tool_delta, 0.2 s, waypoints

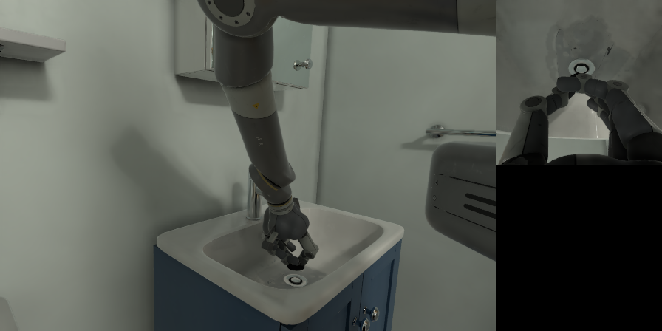R 138 350 737, 30 88 37, -79 0 62, 15, tips 0 -19 176, 30 -21 141, 0 19 179, -30 28 178. Camera 1132, 1 15 99, 100 -4 0

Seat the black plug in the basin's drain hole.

R500499502500500500485t500508497i500500500m500487495r500500500
